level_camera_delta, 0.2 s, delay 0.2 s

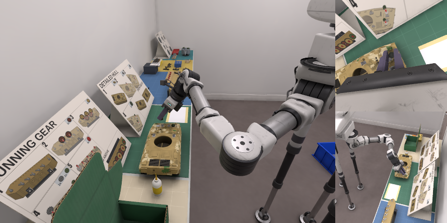R -47 437 707, -56 82 9, 33 12 94, 16. Camera 528, -2 50 86, 100 4 0

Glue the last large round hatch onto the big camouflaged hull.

R486519478500500501485
